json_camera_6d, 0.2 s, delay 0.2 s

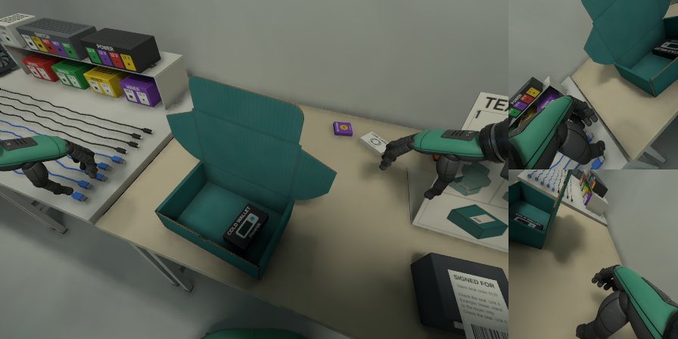R 309 17 458, -2 64 77, -61 -62 49, 79, tips 15 0 124, 21 94 126, 4 94 125, -13 94 121, -27 95 107. L -364 23 470, 4 59 81, -57 68 -47, 35, tips 15 -22 124, 21 -72 125, 4 -72 125, -13 -73 121, -28 -74 109. Base. Head 0 42. Camera 1278, 0 -64 -77
{"right": {"position": [0.309, 0.017, 0.458], "rotation": [-0.792, 0.459, -0.403, -0.611, -0.619, 0.494], "gripper": 0.079, "thumb": [0.015, 0.000, 0.124], "index": [0.021, 0.094, 0.126], "middle": [0.004, 0.094, 0.125], "ring": [-0.013, 0.094, 0.121], "little": [-0.027, 0.095, 0.107]}, "left": {"position": [-0.364, 0.023, 0.470], "rotation": [0.823, 0.440, -0.360, -0.567, 0.678, -0.467], "gripper": 0.035, "thumb": [0.015, -0.022, 0.124], "index": [0.021, -0.072, 0.125], "middle": [0.004, -0.072, 0.125], "ring": [-0.013, -0.073, 0.121], "little": [-0.028, -0.074, 0.109]}, "base": [0.000, 0.000, 0.000], "head": [0.000, 0.734]}

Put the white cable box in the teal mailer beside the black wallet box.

{"right": {"position": [0.321, -0.014, 0.504], "rotation": [-0.941, 0.254, -0.222, -0.337, -0.737, 0.586], "gripper": 0.079, "thumb": [0.015, 0.000, 0.124], "index": [0.021, 0.094, 0.126], "middle": [0.004, 0.093, 0.125], "ring": [-0.013, 0.094, 0.121], "little": [-0.027, 0.095, 0.107]}, "left": {"position": [-0.364, 0.023, 0.470], "rotation": [0.823, 0.440, -0.360, -0.567, 0.678, -0.467], "gripper": 0.035, "thumb": [0.015, -0.022, 0.124], "index": [0.021, -0.071, 0.125], "middle": [0.004, -0.072, 0.125], "ring": [-0.013, -0.073, 0.121], "little": [-0.028, -0.074, 0.109]}, "base": [0.000, 0.000, 0.000], "head": [0.002, 0.734]}
